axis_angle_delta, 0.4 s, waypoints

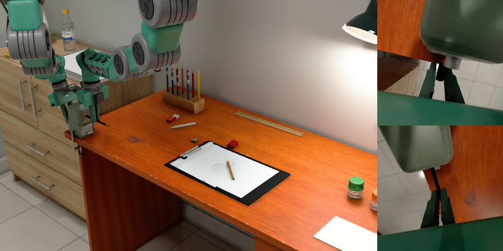R 294 262 76, 0 0 -100, 97 -25 0, 7. L 336 412 19, -9 -33 -94, -97 25 0, 18. Base. Camera -1172 -919 998, 79 42 -45, 47 -88 -1

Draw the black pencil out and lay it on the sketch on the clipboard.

right position: -1.2 -5.4 -0.1; gripper: 0.0
left position: 0.1 0.1 0.3; rotation: -0.60 0.66 0.45 0.1; gripper: 4.0
base: 0.0 0.0 0.0
